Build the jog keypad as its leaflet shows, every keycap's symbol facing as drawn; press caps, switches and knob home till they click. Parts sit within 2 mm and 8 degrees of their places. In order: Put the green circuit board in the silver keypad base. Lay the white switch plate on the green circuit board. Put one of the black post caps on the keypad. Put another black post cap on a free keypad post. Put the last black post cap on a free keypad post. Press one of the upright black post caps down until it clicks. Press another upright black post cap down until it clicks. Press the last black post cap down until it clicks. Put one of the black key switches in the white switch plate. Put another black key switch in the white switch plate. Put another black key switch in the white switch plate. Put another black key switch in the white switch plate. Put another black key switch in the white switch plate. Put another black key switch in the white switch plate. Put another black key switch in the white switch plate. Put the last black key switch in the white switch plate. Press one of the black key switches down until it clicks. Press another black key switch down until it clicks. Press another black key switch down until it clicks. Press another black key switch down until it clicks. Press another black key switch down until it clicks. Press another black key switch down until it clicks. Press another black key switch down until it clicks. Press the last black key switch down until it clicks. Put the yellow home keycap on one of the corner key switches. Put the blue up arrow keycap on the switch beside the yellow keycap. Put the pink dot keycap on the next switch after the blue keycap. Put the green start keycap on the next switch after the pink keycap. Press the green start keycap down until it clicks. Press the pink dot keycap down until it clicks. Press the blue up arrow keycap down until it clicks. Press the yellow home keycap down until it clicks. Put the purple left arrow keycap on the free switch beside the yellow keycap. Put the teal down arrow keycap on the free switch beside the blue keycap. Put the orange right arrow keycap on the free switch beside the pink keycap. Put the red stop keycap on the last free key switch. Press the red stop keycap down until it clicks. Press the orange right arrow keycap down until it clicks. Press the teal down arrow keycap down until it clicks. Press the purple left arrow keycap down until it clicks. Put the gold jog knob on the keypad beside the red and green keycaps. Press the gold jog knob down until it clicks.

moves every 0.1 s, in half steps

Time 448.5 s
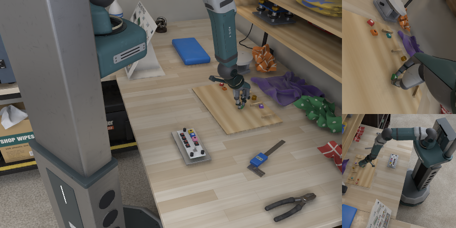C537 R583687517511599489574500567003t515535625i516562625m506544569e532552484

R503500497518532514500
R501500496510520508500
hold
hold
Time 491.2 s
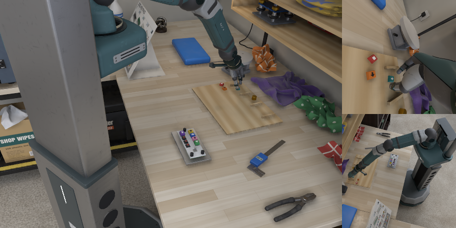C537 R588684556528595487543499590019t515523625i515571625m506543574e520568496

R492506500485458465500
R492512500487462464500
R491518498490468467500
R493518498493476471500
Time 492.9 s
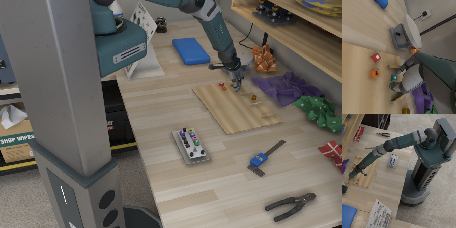C537 R587687556523596487548500588019t515523625i516570626m506543574e520570496

hold
R500500500500500500500
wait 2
Rt500506500i500493500
hold
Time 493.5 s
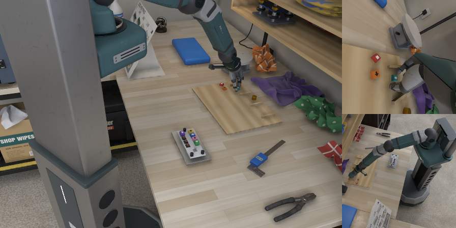C537 R587687556522597487549500587017t515524625i516569626m506543574e520570496

Rt500506500i500493500
Rt500506499i500493499
Rt499505500i500493500
Rt499505500i500494500
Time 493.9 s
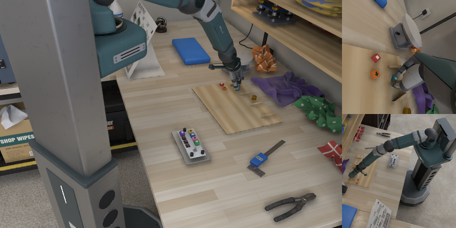C537 R587687556523597487549500587006t515531624i516560626m506543574e520570496

Rt500500499i500499500
Rt501503498i501496498m500500498
R500500500502502501500m500500497
R502500500506512507500t501506499i501494498
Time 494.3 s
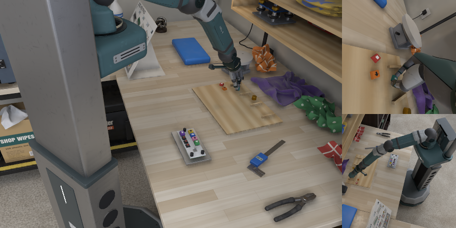C537 R587687556522597487549500587005t515531624i516559625m506544573e520570496

R504500499510524516500m500500497
R505500497515534521500m500500497
R505500497518540522500t500505499
R505500495522544523500
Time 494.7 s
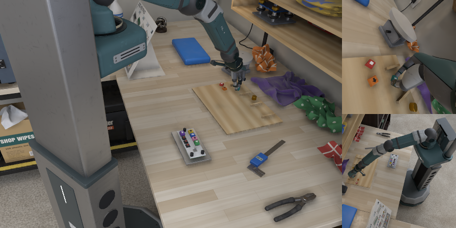C537 R587687556507600494567500574004t516532624i516558625m506544569e520571495

R504502493524546523500
R504502493528548522500
R502502493530548520500
R502504491531548517500
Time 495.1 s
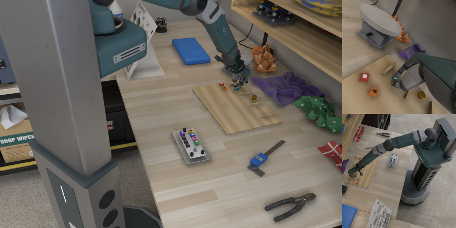C537 R587687555493599513588500548004t515532624i516558625m506544569e522570494

R500504492532546515500
R500504492533542510500
R500504492533538508500
R498506492532532506500
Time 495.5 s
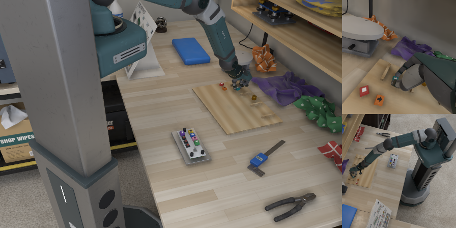C537 R587687555492592538598500520004t515532624i516558625m506544569e523570493

R498506492530528505500
R497506495527522502500
R497506495525518500500
R497504497515510501500
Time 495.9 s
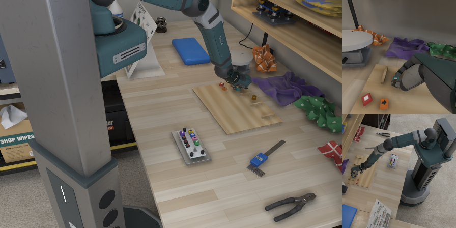C537 R587687554499582557600500503004t515532624i516558625m506544569e522571492

hold
R500502500500500500500
hold
Rt500504499i500497499m500500499
Rt500501500i500499500m500500499
R500500500t500499500i500501500m500500501
Rt500497500i500503500m500500501
R500498500498498500500t500495500i500505500
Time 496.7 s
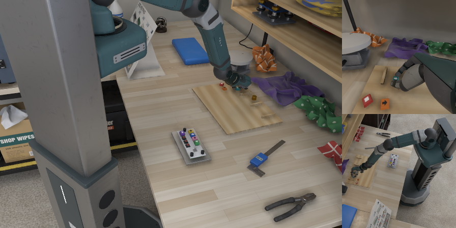C537 R587688554499581559600500501006t515531624i516560625m506544569e522572492

R500492502489492499500t500490500i499512500m500500502
R501486506477482497500t500492500i499510500
R504484507468474497500t500496500m500499503
R504484509464468495500i500502500m500500502
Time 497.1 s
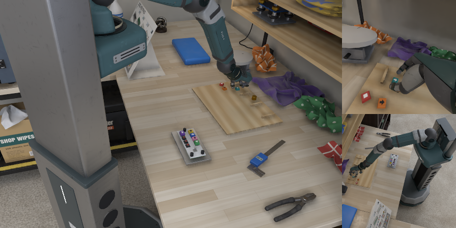C537 R587686554494590544599500514020t515522624i515571625m506543572e523568493

R502488508463462491500t500501500m500500502
R500492510460454489500m500500502
R500496508459448485500
R498498509460444481500
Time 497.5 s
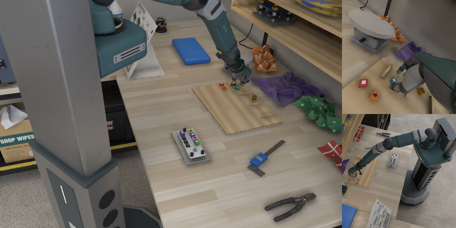C537 R587685555492598518591500542019t515523624i515571626m506543574e522567494

R496498509463440476500
R494498510464436472500
R494498508467436467500
R493500504471440466500
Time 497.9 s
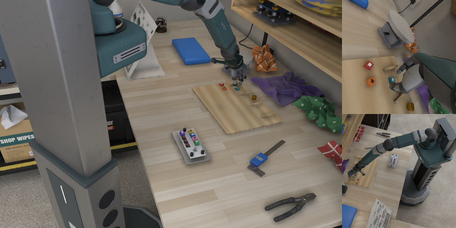C537 R587684556513599491560500580019t515523624i515571626m506543574e521567496

R492502502477446464500
R490502502480450462500
R490508500485456463500
R492512500487462464500
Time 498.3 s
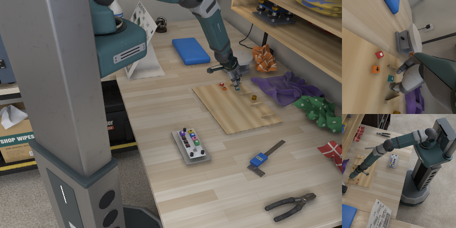C537 R586685556539591487533500595019t515523624i515571626m506543574e520566497

R493518498492470467500
R493518498495476470500
R496512499496486483500
hold
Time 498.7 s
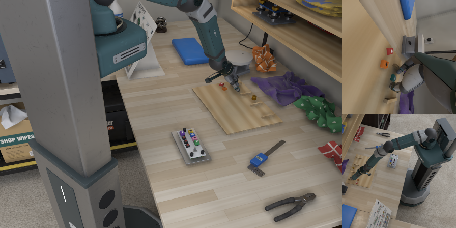C537 R586687556558581491516500599019t515523624i515570625m506543574e518569498

hold
R500490498503508512500
R501480498505518521500
R506480499508528531500
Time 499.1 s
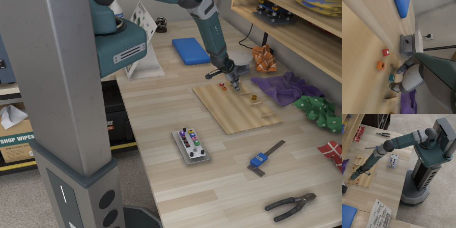C537 R586685555550586489523499597019t515523624i515571625m506543574e519566498

R506490499509532535500
R508494498511538536500
R508498500514540534500
R508508500515540529500
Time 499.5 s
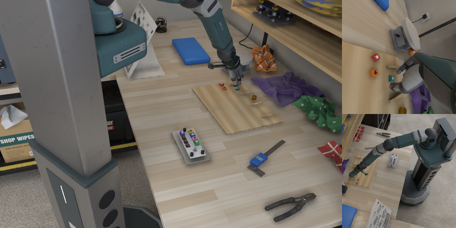C537 R586685555523596487548500588019t515523624i515571626m506543574e520566497

R506518499514534523500
R503514497508522515500
hold
R500500500
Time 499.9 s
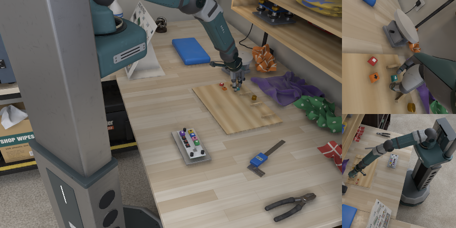C537 R586687555513599490559501581019t515523624i515571626m506543574e520570495

hold
Rt500505500i500495500
hold
Rt500505500i500494500
Rt500505500i500494500
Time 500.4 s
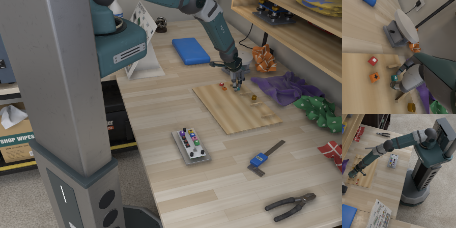C537 R586687555513599490559500581013t515527624i515567626m506543574e520570495

Rt500504500i500494500
Rt499504500i500494500
Rt500502499i500497499
Rt500504498i500496498m500500498
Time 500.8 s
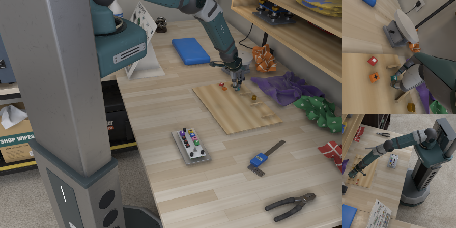C537 R586687555513599490559500581008t515529625i515562626m506543574e520570495

R500500500502502501500t501507498i501494498m500500497
R502500500506512507500i501494499
R504500499511522512500t500504500m500500497
R503500497514530515500m500500497
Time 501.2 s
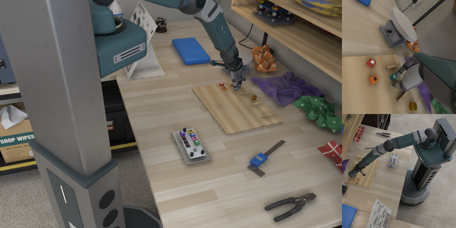C537 R587687555509599493565500576004t515532624i516559625m507543571e520570495

R503502495517534519500
R503502495516534517500i500497499m500500498
R503502495515530513500
R501502498510518508500
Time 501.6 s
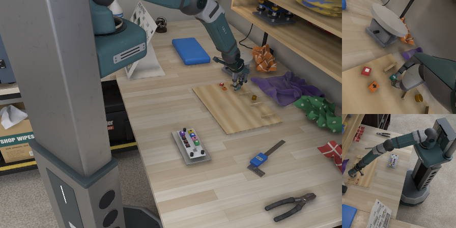C537 R587687555497600504581500559004t514532624i516559625m507544569e521570494

hold
hold
hold
R500500500t501502500i500499500
R500498500t500499500i500499500
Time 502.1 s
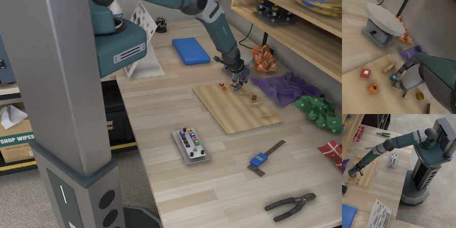C537 R587687555496600506582500557004t514532624i516559625m507544568e521570494

Rt500498500i500502500
R500498500500498498500t500496500i500504500
R498500500495488495500t500491500i499511500m500500502
R499500502489480490500t501492500
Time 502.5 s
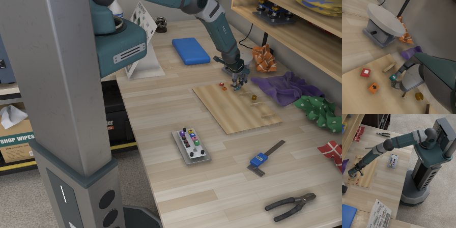C537 R587687555497600504581500559011t514528625i516563625m507543569e521570494

R499502502490482492500t501495500m500500504
Rm500499503
Rm500500502
Rm500500502
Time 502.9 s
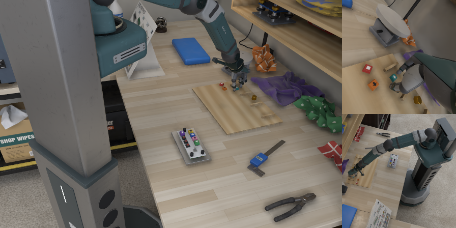C537 R587687555500600500576500565019t515523625i515571626m507543572e521570494

R500498500502504501500
R499490502510516508500
R499482502518530514500
R498484499527542516500
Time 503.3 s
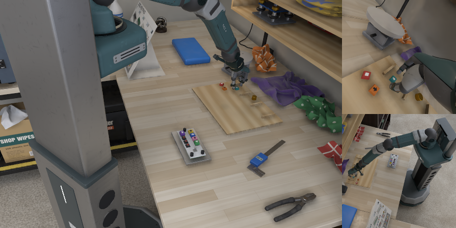C537 R586685556495599509584500554019t515523625i515571626m507543574e522568495

R501494494531548517500
R500502492535546516500
R500506492534544512500
R498514492533538510500
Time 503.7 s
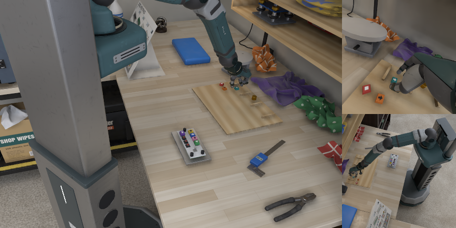C537 R586685555492593535597500524019t515523625i515571626m507543574e523566494

R498522492529530507500
R499518494517518504500
R501508498
hold
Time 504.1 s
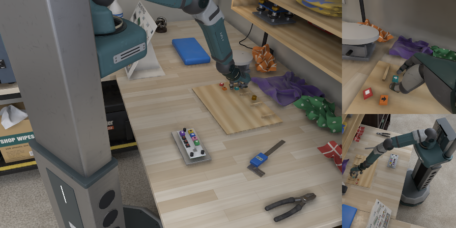C537 R586687555494589545599500513019t515523625i515571626m507543574e522569493

hold
Rt500506500i500494500
R500500500
hold
Rt500505500i501494500
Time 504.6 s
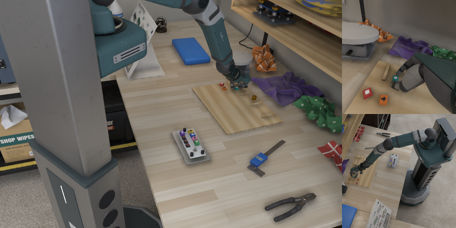C537 R586687555494589545599500513011t515528625i515566626m507543574e522569493

Rt500505500i501494500
Ri501494500
Rt499505500i500494500
Rt499501500i500498500
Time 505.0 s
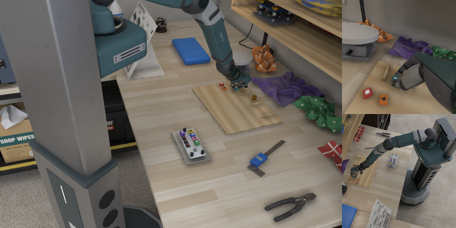C537 R586687555494589545599500513005t516531625i516561626m507543574e522569493

Rt500505498i501495498m500500499
Rm500500497
R500502500502502500500t500507498i501494498
R500502498508508500500m500500497
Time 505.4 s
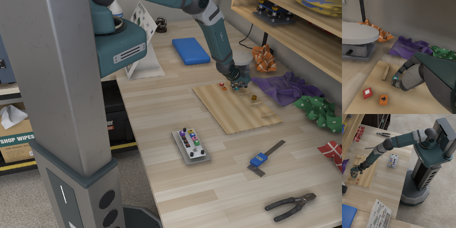C537 R586688555494589546599500513004t516532624i516559625m507543572e522569493

R499502496516514500500
R499504496521516501500m500500498
R499504496521516501500
hold
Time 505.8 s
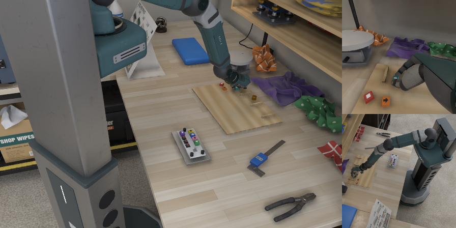C537 R586688555498582557600500503003t515533624i516559626m507543569e522571492

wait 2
Rt500503499i500497499
R500500500t499500500i500499500
Rt500498500i500502500
R500498500t500496500i500504500
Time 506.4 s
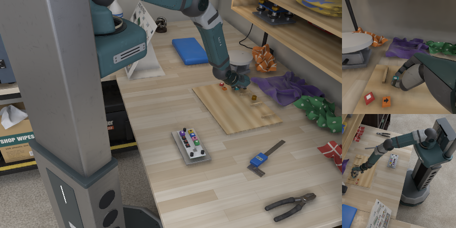C537 R586688554499581558600500502005t515532624i516561626m507543569e522571492

R500492502489492499500t500490500i500511500m500500501
R501486506477482497500t500490500i500511500m500500502
R502484508468474497500t500494500i499507500m500499503
R502484508464468496500m499500502
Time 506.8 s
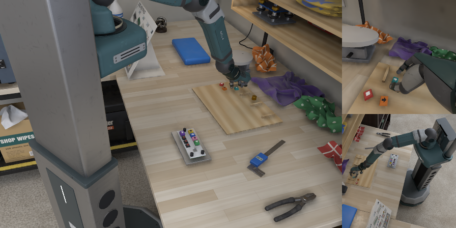C537 R586686555494590544599500515019t515522624i515571626m507543571e523567493

R502488508461462491500t500501500m499500503
R502492508460454487500
R500496508459448483500
R499496511460444481500m500501501
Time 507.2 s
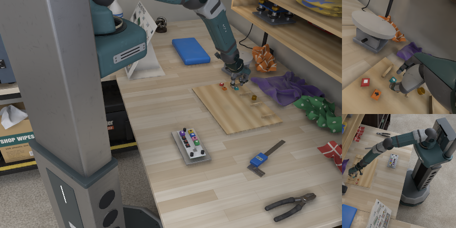C537 R586684555493599514588499547019t515523624i515571626m506543574e522566494

R496498509463440476500
R494500508464438472500
R494500508467436467500
R491500506471440466500
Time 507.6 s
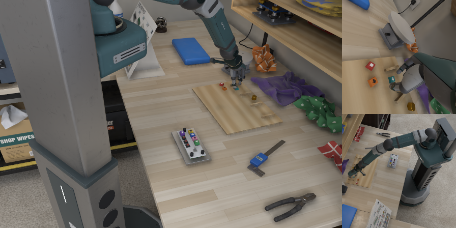C537 R586684556513599491559500581019t515523624i515571626m506544574e521567496

R491502504476444463500
R490504502480450462500
R490508500485456463500
R491512498489464464500
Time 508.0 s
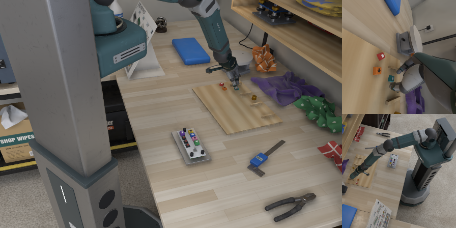C537 R585685556542590488529500596019t515523624i515571626m506544574e519566498

R493516498492470467500
R494516499493476471500
R496512499496486483500
hold
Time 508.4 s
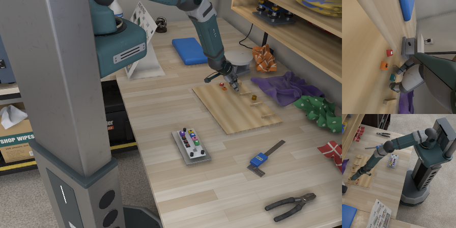C537 R585687556558581492515500599018t515523624i514570625m506544574e518568498

hold
Ri501501500
hold
R498504500500506508500
R498502499502512516500
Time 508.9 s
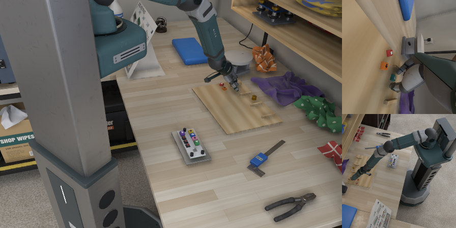C537 R585687556556582491517499599018t515523624i515569625m506544574e518568498

R500502500503516520500i501502500
R500502500503516520500
R500502500501510514500
hold
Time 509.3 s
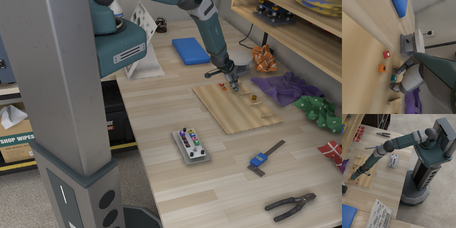C537 R585687556546588488525500597018t515523624i515569625m506544574e519568498

R500502500i501503501
hold
Rt500505500i500498501
Ri500496500
Rt500505500i500495500
Rt500505500i500494500
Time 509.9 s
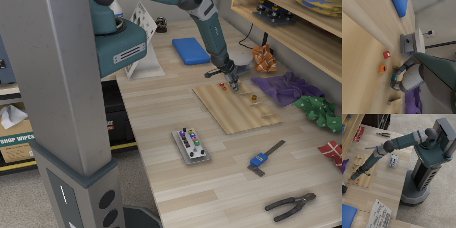C537 R584687556546588488525500597012t515528624i516566625m506544574e519568498

Rt500504500
Rt500504500i500495500
Rt499504500i500494500
Rt499505500i500494500
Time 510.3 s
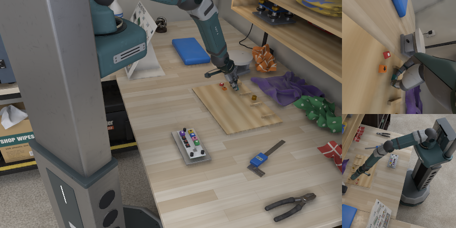C537 R584687556546588488525500597006t515532625i516561626m506544574e519568498

Rt500503499i500496499
Rt501504498m500500497
R502500500500502502500i501497498
R504500499502510510500t501506499i501494499m500500497
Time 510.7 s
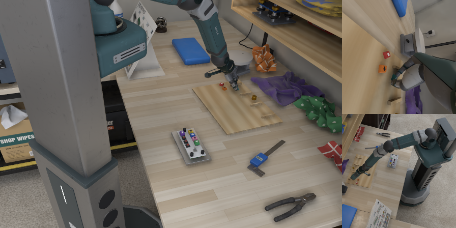C537 R584687556545588488525500597004t515532624i515560626m506544573e519568498

R504498501507520519500t500506499m500500497
R506498501511530526500
R508500500513536530500
R508500498516542531500
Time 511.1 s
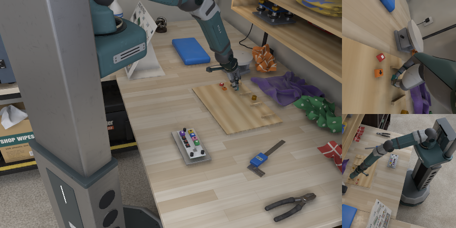C537 R585687556527595487544500590004t515533624i516560626m506544569e519569497

R507500496518546531500
R505500497522548530500
R505500497523546525500
R505502495522544521500
